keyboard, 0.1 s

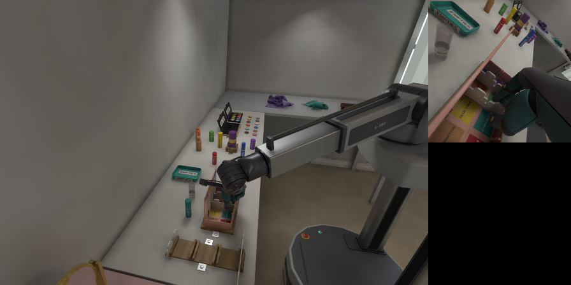R 64 573 624, -2 100 -3, 23 3 97, 17, tips 15 31 122, 23 63 123, 6 63 122, -9 31 78, -19 32 70. Base. Camera 1391, 1 46 89, 100 -2 0

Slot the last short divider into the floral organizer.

> d1 r12 q1 x9 thumb 1 5 -1 index 0 -2 0 middle 0 -2 -1 ring 0 -1 -3 little 1 0 -2
